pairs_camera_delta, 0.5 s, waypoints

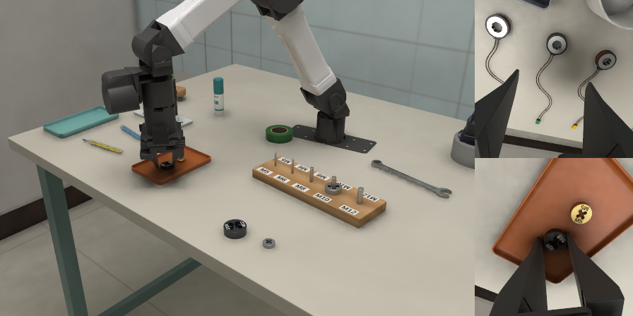R -145 9 1045, 2 89 46, 99 -7 9, 29. L 522 120 579, 4 90 44, 83 22 -52, 75. Camera 491, -2 -89 -45

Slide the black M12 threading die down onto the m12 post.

R: position x=+26 y=-12 z=-65 rotation rx=-0.6 ry=+0.1 rz=+0.4 grip=+20 | L: position x=+0 y=+0 z=+0
